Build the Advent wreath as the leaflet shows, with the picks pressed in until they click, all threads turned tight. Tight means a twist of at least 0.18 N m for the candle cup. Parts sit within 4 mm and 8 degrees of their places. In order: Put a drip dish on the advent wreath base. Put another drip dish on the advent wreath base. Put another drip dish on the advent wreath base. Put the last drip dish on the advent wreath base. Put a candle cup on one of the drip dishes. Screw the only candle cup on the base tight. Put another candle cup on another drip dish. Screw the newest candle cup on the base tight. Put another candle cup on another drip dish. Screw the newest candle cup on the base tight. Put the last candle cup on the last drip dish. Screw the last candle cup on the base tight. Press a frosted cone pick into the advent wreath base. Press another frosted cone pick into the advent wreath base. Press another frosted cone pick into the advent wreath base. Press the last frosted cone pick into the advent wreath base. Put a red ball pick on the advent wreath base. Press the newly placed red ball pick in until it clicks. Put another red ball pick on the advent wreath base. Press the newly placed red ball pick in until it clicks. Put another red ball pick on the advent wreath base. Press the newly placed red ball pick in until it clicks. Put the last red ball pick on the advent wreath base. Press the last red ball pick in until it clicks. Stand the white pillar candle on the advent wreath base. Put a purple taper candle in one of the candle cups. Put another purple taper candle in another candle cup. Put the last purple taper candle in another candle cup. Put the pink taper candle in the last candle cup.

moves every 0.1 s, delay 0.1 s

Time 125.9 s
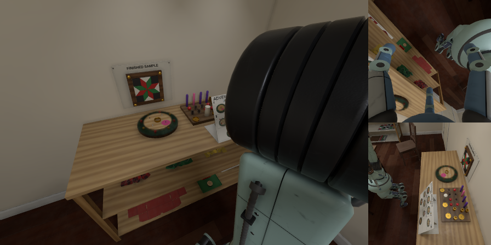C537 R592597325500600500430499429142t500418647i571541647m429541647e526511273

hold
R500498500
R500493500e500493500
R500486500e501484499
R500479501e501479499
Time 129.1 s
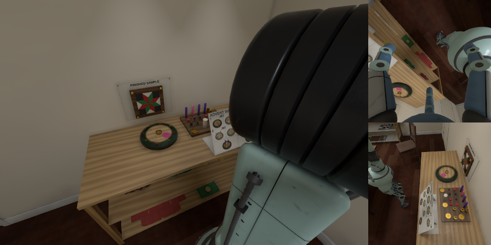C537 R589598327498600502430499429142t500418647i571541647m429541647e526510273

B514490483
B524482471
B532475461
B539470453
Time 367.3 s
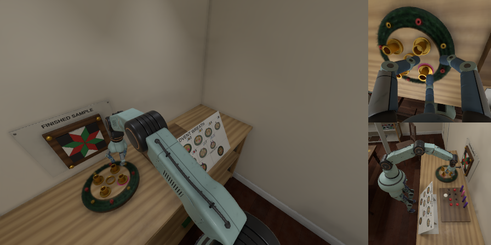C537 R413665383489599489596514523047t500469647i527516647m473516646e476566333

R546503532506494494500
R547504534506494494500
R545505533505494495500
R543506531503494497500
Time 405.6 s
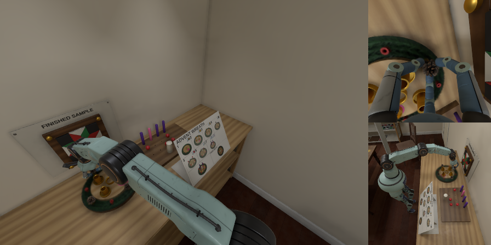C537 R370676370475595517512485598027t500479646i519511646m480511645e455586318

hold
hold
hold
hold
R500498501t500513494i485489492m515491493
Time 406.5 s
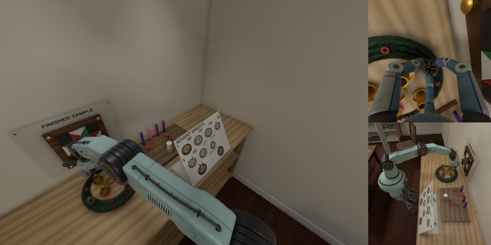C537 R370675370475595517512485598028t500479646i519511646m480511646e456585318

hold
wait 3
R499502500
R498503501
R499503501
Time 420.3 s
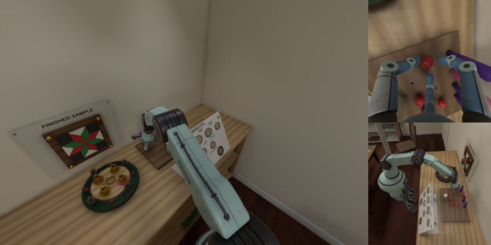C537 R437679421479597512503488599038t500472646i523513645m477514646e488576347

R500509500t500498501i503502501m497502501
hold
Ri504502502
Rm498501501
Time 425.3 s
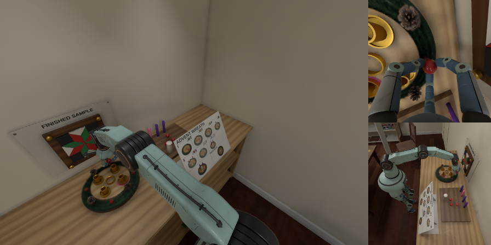C537 R386676387479597513505488599026t500480646i519511646m481511646e463585328

R500504500i485491493m516492492
R500505500
R500506500
R500505501
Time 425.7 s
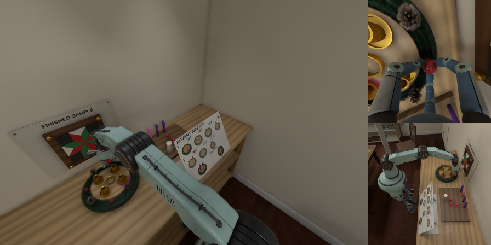C537 R386677387479597513505488599026t500480646i519511646m482512646e463586328

R500504501
R500500500
hold
hold
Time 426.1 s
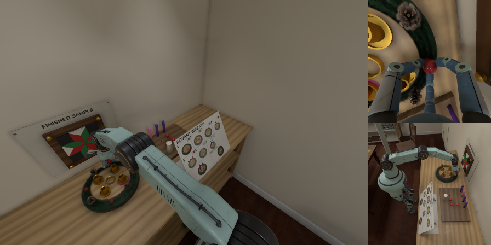C537 R386678387479597513505488599026t500480646i519511646m482512646e462586328

hold
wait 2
R501499500t500510496i486493494m513492494
R501498500t500504499i494497498m506497498
R501495500t500499500i501500500m499500500
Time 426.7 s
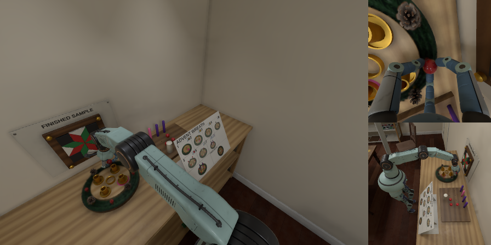C537 R386678387479597513505488599027t500480646i519511646m482512646e463586328

R502492500t500497500i502501500m498501500
R502488500i503501500m498502500
R502488499i502501500
R502492499t500498500i501501500m499501500
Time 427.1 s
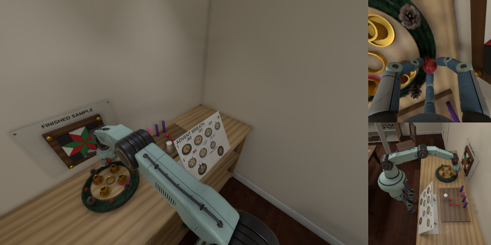C537 R386674387479597513505488599032t500477646i522512646m479513646e463583328

Rt500498500m499500500
R500500500t500498500
Rt500498500m499500500
Rt500505500i495498500m504497500
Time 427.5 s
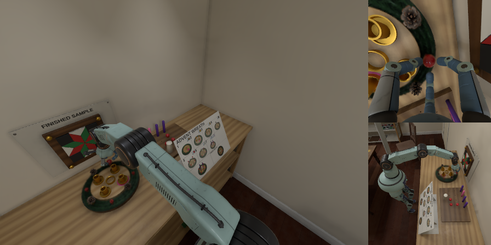C537 R387672386479597513505488599035t500475646i522513646m478513646e463581327

hold
Rt500506498i493496497m507495497
Rt500504500i497498500m503498500
Rt500504501i497498501m503498501
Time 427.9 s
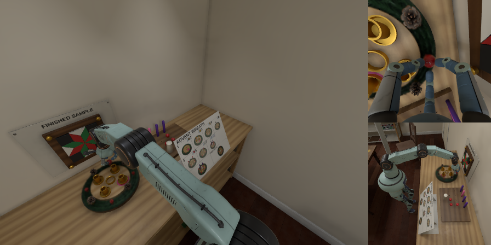C537 R387672386479597513505488599022t500481645i516510645m484509645e463581327

Rt500502501
Rt500503501i497498501m503498501
Rt500507497i491495496m509495496
Rt500501499i498499499m502499499
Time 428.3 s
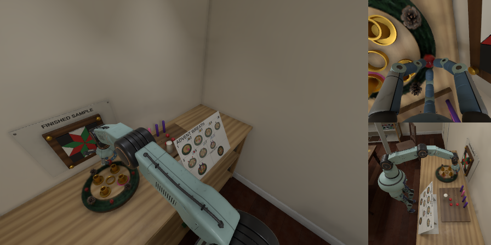C537 R387672386479597513505488599014t500485647i513508646m487508646e463581327

R500502500t500499500
R500503500i503501502m497502502
R500504500t500499501
R500503500
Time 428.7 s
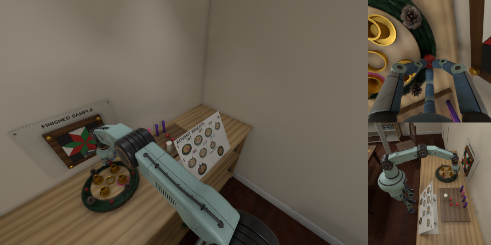C537 R387673386479597513505488599014t500484646i513508646m487508646e463581327

R500504500
R500505500
R500506500
R500507500
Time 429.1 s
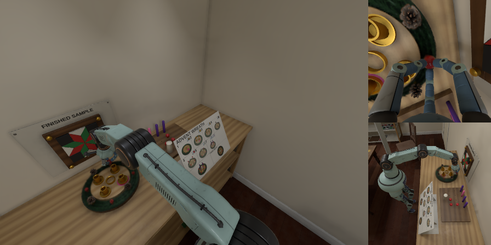C537 R386674387479597513505488599016t500485646i514508647m487508647e463582328

R500508500
R500508500i498499500
R500508500m500499500
hold
R501508500t500500501i497499499
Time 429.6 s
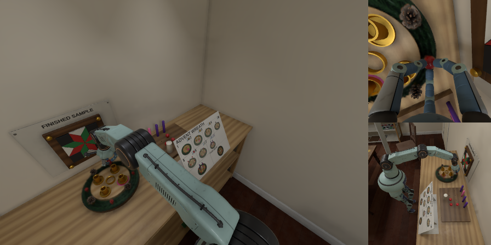C537 R386675387478597513505488599016t500485646i515508647m487508647e463582328

hold
hold
R501498501t500493500i502501499m494502499
R504488503t500482500i511506499m485507499
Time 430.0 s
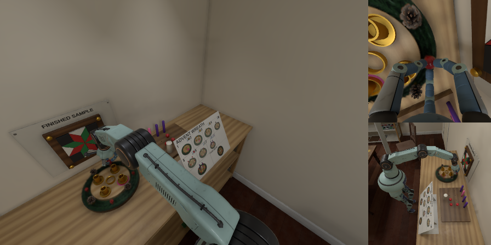C537 R387674386479597513505488599017t500484647i515509647m486508647e463582328

R516477509499502500500t500482500i513507499
R530472515499504500500t500491500i510505501m492506501
R542476522498507500500t500499500i504502501m498502501
R549484527497509500500
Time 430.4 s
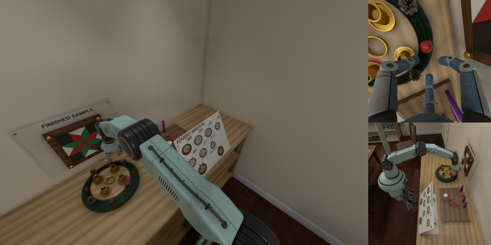C537 R396665391479597513510489599045t500468647i526515646m474515646e468573329

R553489529496510499500t500502500
R554492529495510498500
R554494529495510498500
R554496529496510498500
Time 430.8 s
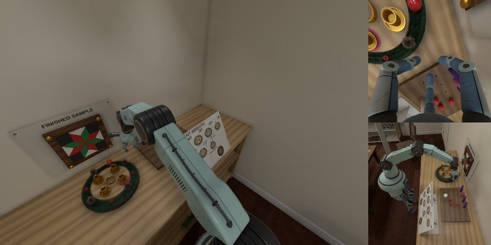C537 R419660404482598510524495597043t500470647i526515647m474515647e479564335

R553497529496510498500
R554497529495511498500
R554499529496511498500
R553501529497510498500
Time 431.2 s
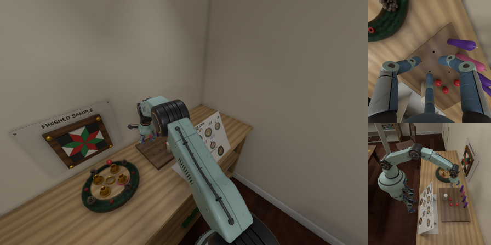C537 R445659418486599505541501591043t500470647i526515647m474515647e493563344

R553507529497510498500
R551513527497509498500
R540523521498506499500
R526530514500503500500
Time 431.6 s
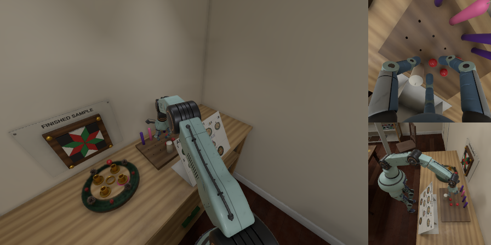C537 R466664429488599503552504585043t500471647i526515647m474515647e502570352

R513529507
R504523502
R499513500
hold
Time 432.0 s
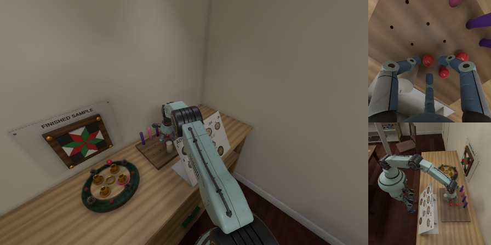C537 R470674431488599503553504585043t500471647i526515647m474515647e503575354

hold
hold
R501508500
R501516500
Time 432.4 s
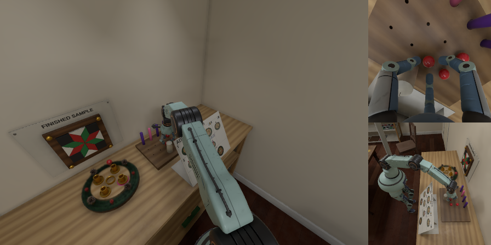C537 R469674431488599504553503585043t500471647i526515647m474515647e503575354

R501518500
R501515500
R500509499
hold
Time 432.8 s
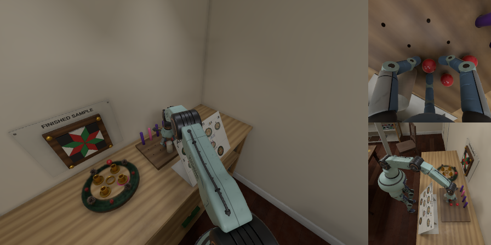C537 R470682431488599503553503585043t500471647i526515647m474515647e503579355

R500500500
hold
Rt500505500i495498500m505497500
hold
Rt500505500i495497500
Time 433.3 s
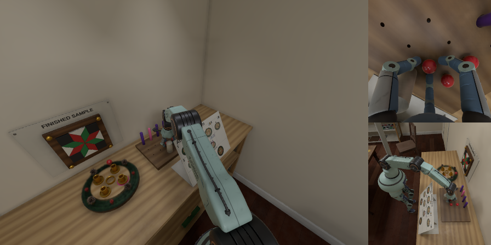C537 R470682431488599503553503585039t500473647i524514647m476514647e503580355

Rt500505500i495497500m505497500
Rt500505500i495497500m505497500
Rt500505500i495497500m505497500
Rt500503499i496498498m504498498
Rt500508496i490494494m510494494
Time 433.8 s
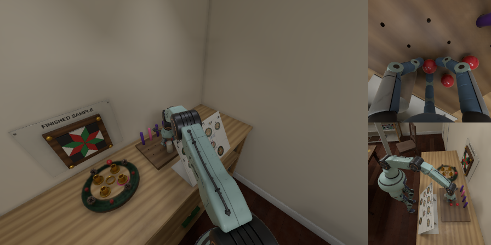C537 R470682431488599504553503585029t500478648i519511648m481511648e503579355

Rt500513494i484491491m516491491
Rt500514494i483490491m517490491
R500499500t500513494
R500491500i484491492
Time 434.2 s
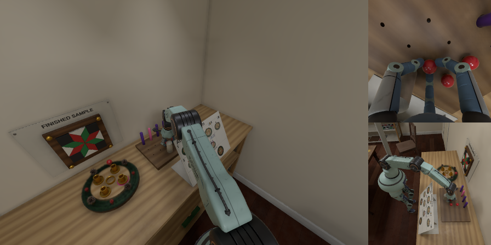C537 R470682431488599503553503585026t500479647i518511646m481511646e503580355

R500480500
R498467499
R496460495
R488457489
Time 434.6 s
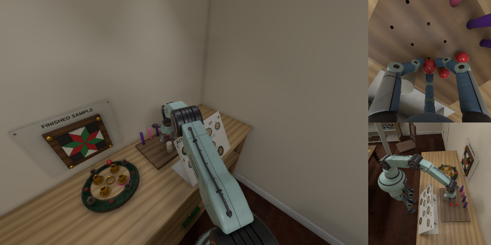C537 R469669430488599504553503585026t500479646i518511646m481511646e503571353

R478460482
R468474474
R459487467
R455495463
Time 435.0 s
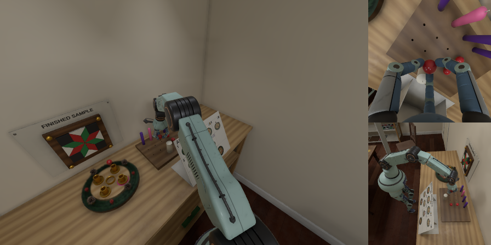C537 R458657421488599504553503585026t500479646i518511646m481511646e499562347

R454499462
R453500461
R453500461499500500500
R454500462
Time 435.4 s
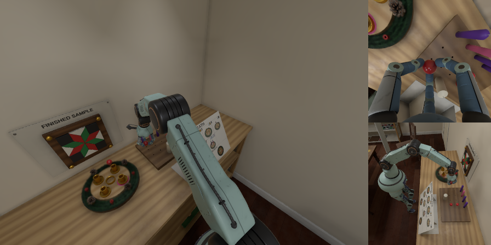C537 R438656405488599504553503585026t500479646i518511646m481511646e490556338

R454500462
R454500462
R453500461
R454500462
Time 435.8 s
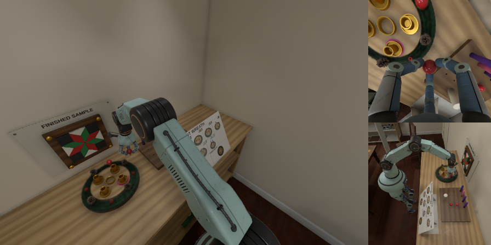C537 R418656388489599503553503585026t500479646i518511646m481511646e480555330

R453500461
R453500461
R454500462
R454501462
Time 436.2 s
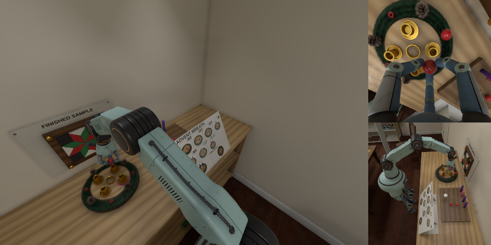C537 R395656369489599503553503585026t500479646i518511646m481511646e467560320

R454504462
R455509462
R457515465
R465523472
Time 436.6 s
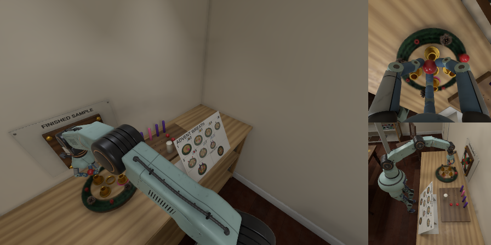C537 R376660352489599503553503585026t500479646i518511646m481511646e457572312

R477529481
R488528490
R497521498
R500511500
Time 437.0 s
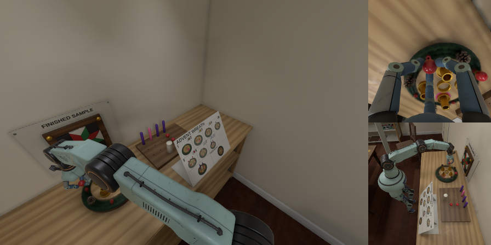C537 R370671347489599503553503585026t500479646i518511646m481511646e452583310

R500504501500500501500
hold
R501500500
hold
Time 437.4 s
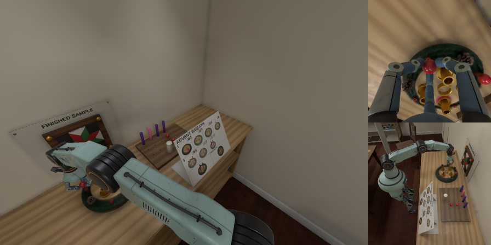C537 R370672347488599503553503585026t500479646i518511646m481511646e452583310

hold
hold
R500501499
R501503499
R501504499
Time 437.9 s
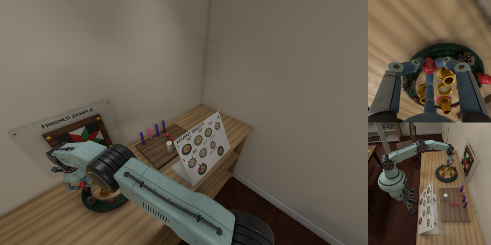C537 R370673347488599503553503585026t500479646i518511646m481511646e452582310

R501503500
R500503500
R500502500
R500502499
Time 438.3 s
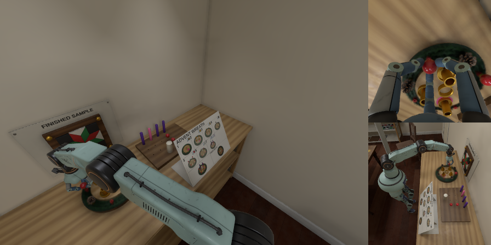C537 R370674347488599503553504585026t500479646i518511646m481511646e452583310

R500502499
R500502500
R500502500
hold
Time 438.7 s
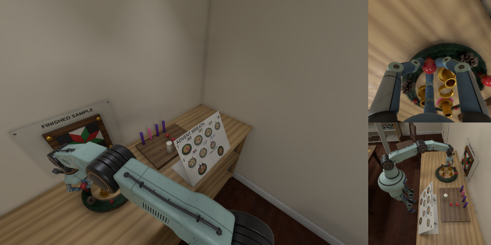C537 R370675347488599503553503585026t500479646i518511646m481511646e452583310

R500502500
R500504500
R500505500
R500505500i485490492m517491491
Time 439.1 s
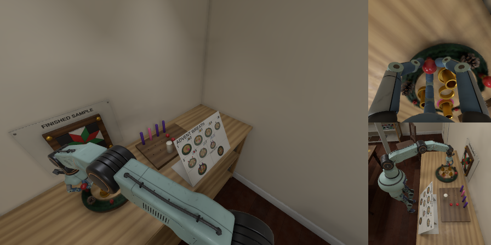C537 R370676347488599503553503585026t500479646i518511646m481511646e452584310

R500505500
R500504500
R500502500
hold
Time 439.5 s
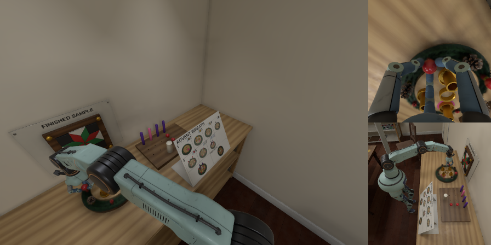C537 R370678347488599503553504585026t500479646i519510646m482511646e451585310

hold
R500500500t500507497i491495496m509495496
R500499500t500501500i499499500m501499500
R501496500t500498500i502501500m498501500
R501492500t500496500i503502500m497502500
R502488501
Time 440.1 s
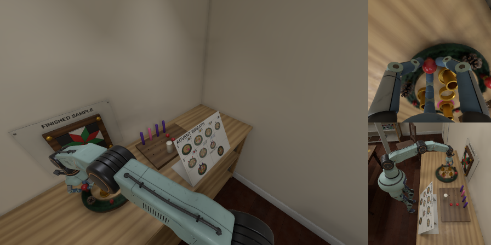C537 R371677347488599503553504585030t500477647i520511647m480512647e452584310

R502487500
R501491500
Rm499500500
R500500500m499500500
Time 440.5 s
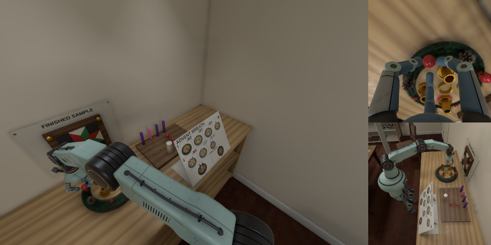C537 R371672347488599503553504585035t500474647i522513647m478513646e453580310

hold
Rt500506500i495497500m505497500
Rt500502499i497499499m503498499
Rt500509497i489494495m511493495
Rt500504500i496498500m504498500
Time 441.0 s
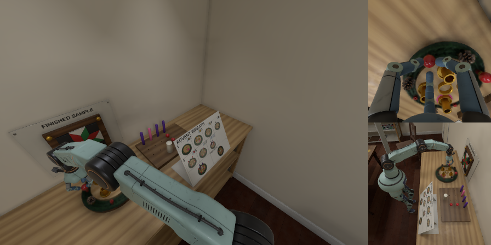C537 R371672347488599503553503585028t500478646i519511646m481511646e453580310

Rt500502501i498499501m502499501
Rt500501502i501500503m499500503
Ri500500501m500500501
Rt500508497i490494495m510494495
Rt500502500i498499500m502499500
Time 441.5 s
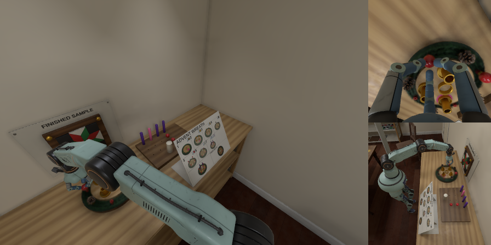C537 R371672347488599503553503585017t500484646i514508646m486508646e453580310

Rt500506497i492495496m508496496
Rt500497501i504502502m496502502
Rt500504499i495497498m505497498
Rt500496502i504502503m496502503
R500502500t500502499i497499499m502499499
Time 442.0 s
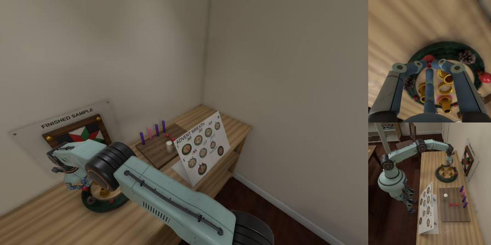C537 R371672347488599503553503585008t500487645i510506644m490506644e453580310

R500504500t500497501i504502502m496502502
R500504500t500499501
R500505500i504502502m497502502
R500505500
